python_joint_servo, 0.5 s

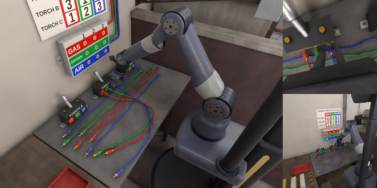R joints 3 46 83 2 29 -5, 627 -21 47, 37 0 -93, 1 -100 0, 28. Torso joints 462. Base. Camera 88 620 748, 35 -63 -69, -86 -51 3
arm.servo_j([0.045, 0.806, 1.446, 0.041, 0.512, -0.085])
arm.gripper.move(0.028)
torso.move(0.462)
base.move(0.000, 0.000, 0.000)

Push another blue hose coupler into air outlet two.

arm.servo_j([-0.079, 0.626, 1.673, 0.146, 0.482, -0.300])
